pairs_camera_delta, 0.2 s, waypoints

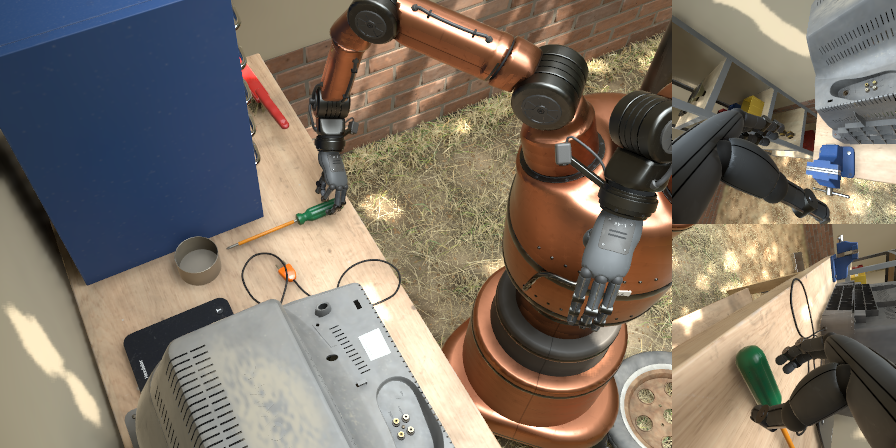R -23 -53 1674, -38 67 64, 45 74 -51, 49, tips 13 8 104, 20 69 105, 6 70 105, -9 34 55. L 309 77 959, 1 57 82, 33 -78 53, 81, tips 13 10 103, 18 -89 104, 3 -89 105, -11 -90 102. Camera 1384, -1 -57 -82

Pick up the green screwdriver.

R: position x=-5 y=+11 z=+13 rotation rx=+0.1 ry=+0.3 rz=+0.3 grip=-1 thumb thumb_x=+0 thumb_y=+0 thumb_z=+0 index index_x=+0 index_y=+0 index_z=+0 middle middle_x=+0 middle_y=+0 middle_z=+0 ring ring_x=+0 ring_y=+0 ring_z=+0 | L: position x=+0 y=+0 z=+0
